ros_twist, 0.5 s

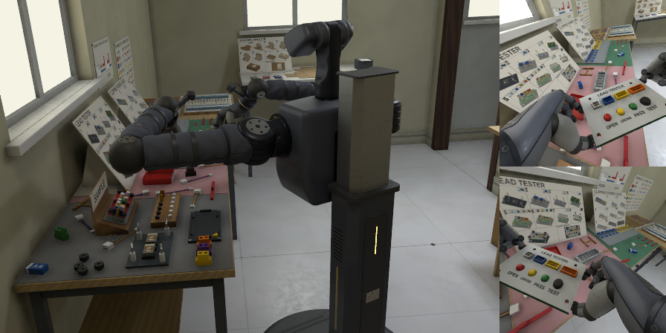R 513 127 156, -10 41 -91, 97 23 0, 30, tips 15 16 125, 15 78 125, 6 43 75, -10 40 66, -22 39 60. L 475 297 156, 8 -41 -91, -98 -21 0, 30, tips 15 -16 125, 15 -78 125, 6 -44 74, -10 -40 66, -22 -39 60. Base. Camera -1024 801 659, 83 -43 -35, -47 -88 -4

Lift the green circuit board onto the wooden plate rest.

right_twist: {linear: {x: 0.000, y: 0.000, z: 0.000}, angular: {x: 0.00, y: 0.00, z: 0.00}}
right_gripper: {position: 0.031}
right_thumb: {thumb_x: 0.000, thumb_y: 0.000, thumb_z: 0.000}
right_index: {index_x: 0.000, index_y: 0.000, index_z: 0.000}
right_middle: {middle_x: 0.000, middle_y: 0.000, middle_z: 0.000}
right_ring: {ring_x: 0.000, ring_y: 0.000, ring_z: 0.000}
right_little: {little_x: 0.000, little_y: 0.000, little_z: 0.000}
left_twist: {linear: {x: 0.000, y: 0.000, z: 0.000}, angular: {x: 0.00, y: 0.00, z: 0.00}}
left_gripper: {position: 0.030}
left_thumb: {thumb_x: 0.000, thumb_y: 0.000, thumb_z: 0.000}
left_index: {index_x: 0.000, index_y: 0.000, index_z: 0.000}
left_middle: {middle_x: 0.000, middle_y: 0.000, middle_z: 0.000}
left_ring: {ring_x: 0.000, ring_y: 0.000, ring_z: 0.000}
left_little: {little_x: 0.000, little_y: 0.000, little_z: 0.000}
cmd_vel: {linear: {x: 0.000, y: 0.000}, angular: {z: -0.027}}
